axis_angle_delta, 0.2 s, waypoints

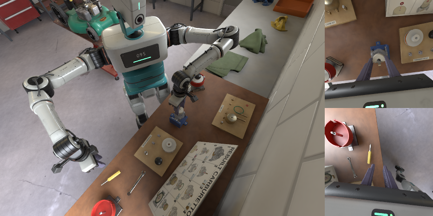R 546 -360 141, 0 0 -100, -96 -27 0, 32. L 412 113 129, 0 1 -100, 55 -84 -1, 45. Base. Camera 792 -69 864, -50 11 -86, 33 94 -7

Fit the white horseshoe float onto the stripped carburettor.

right position: 0.0 -0.1 0.0; rotation: -0.51 -0.26 0.82 0.6
left position: 0.1 0.0 -0.2; rotation: -0.99 0.16 0.03 0.3; gripper: 4.2
base: 0.0 0.0 0.0
